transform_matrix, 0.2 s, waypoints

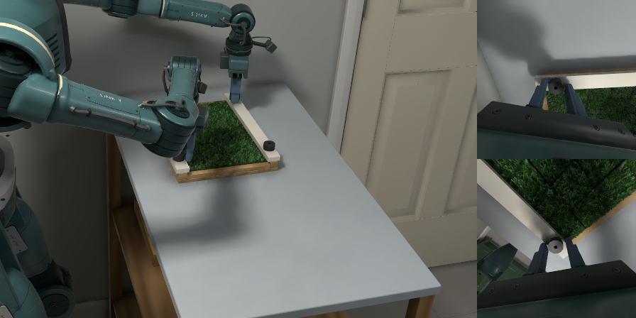R 400 116 56, -2 1 -100, 92 -39 -2, 35. L 583 393 56, -2 -1 -100, -15 -99 1, 35. Base. Camera 154 -1395 1001, 21 82 -53, 98 -20 7
right matrix: 0.391 0.920 -0.018 0.400 0.920 -0.391 0.008 0.116 0.000 -0.019 -1.000 0.056; gripper: 0.035
left matrix: 0.988 -0.152 -0.017 0.583 -0.152 -0.988 -0.013 0.393 -0.014 0.015 -1.000 0.056; gripper: 0.035
base: 0.000 0.000 0.000

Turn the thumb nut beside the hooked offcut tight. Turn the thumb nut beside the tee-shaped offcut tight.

right matrix: -0.098 0.995 -0.014 0.399 0.995 0.098 0.008 0.116 0.009 -0.013 -1.000 0.057
left matrix: 0.941 0.338 -0.014 0.583 0.337 -0.941 -0.012 0.393 -0.017 0.007 -1.000 0.055
